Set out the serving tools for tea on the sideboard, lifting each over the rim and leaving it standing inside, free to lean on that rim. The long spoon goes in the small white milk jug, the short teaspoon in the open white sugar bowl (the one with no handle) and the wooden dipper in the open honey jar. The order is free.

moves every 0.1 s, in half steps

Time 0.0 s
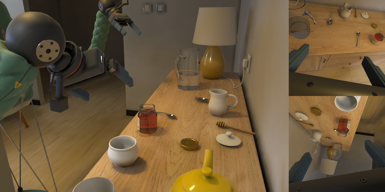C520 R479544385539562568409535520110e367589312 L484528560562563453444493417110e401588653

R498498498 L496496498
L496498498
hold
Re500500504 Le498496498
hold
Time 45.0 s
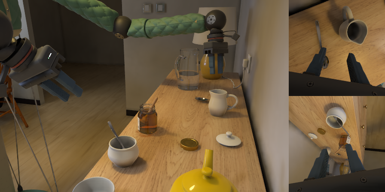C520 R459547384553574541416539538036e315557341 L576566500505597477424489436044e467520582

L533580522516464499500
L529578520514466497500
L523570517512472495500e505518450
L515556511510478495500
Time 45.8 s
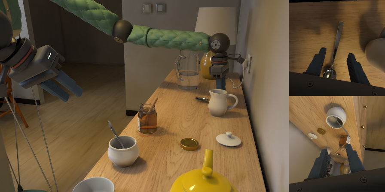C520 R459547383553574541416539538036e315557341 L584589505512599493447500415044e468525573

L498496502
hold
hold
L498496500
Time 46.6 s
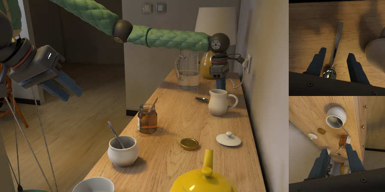C520 R458547383553574541416539538036e315557341 L585590505512599493447500415044e468525572

L502564500
L504544498
L502530500
L500516500
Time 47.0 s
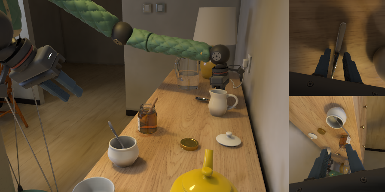C520 R459547383553574541416539538036e315557341 L586601504512599492447500415026e468527568

L498506500
hold
hold
L498496502500500500474
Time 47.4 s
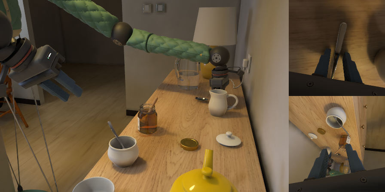C520 R458547384553574541416539538036e315557341 L586602504512599492447500415026e468527567

hold
hold
hold
hold
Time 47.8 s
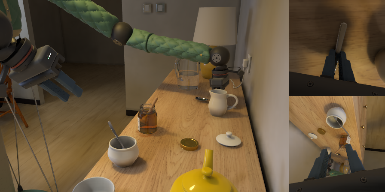C520 R459547383553574541416539538036e315557341 L586602504512599492447500415009e468527567

hold
hold
hold
L498472498498500496500
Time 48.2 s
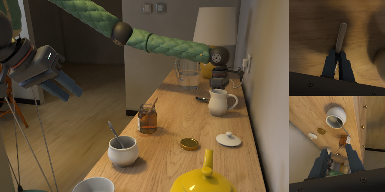C520 R459547383553574541416539538036e315557341 L586602504512599492447500415009e468527567

L498444496494500492500
L500414494487502487500
L499400490483504481500e488500537
L499394482481504477500
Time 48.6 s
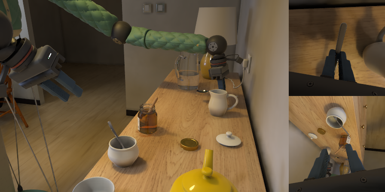C520 R459547383553574541416539538036e315557341 L586587502521597485446498416009e465527576

L497398478478504473500
L499400474476504471500
L496408472474506471500
L496414470476506471500
